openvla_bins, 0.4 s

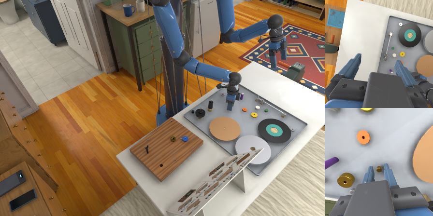R 424 -9 1454, 11 69 72, -42 69 -59, 29. L 655 -262 1314, 32 82 47, -74 52 -42, 94. Base. Camera 1109, -6 -68 -73

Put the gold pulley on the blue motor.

128 130 130 127 128 128 80 128 128 128 128 128 128 255 128 128 128
